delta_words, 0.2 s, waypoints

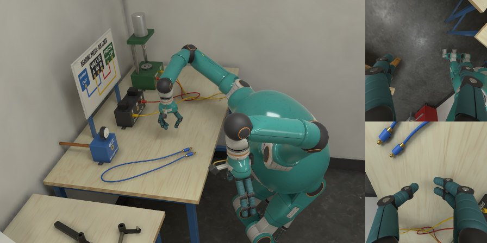R -160 1065 1537, 2 100 9, -99 0 16, 30, tips 0 -24 145, 12 23 147, -12 23 146. L 83 804 794, 0 100 0, -24 0 97, 126, tips 0 75 145, 12 -74 147, -12 -74 147. Base. Camera 1989, -5 56 83, 100 10 0

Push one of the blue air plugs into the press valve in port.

R right 14 down 3 near 22 cw 17 open 1t500499500i500500500m500500500
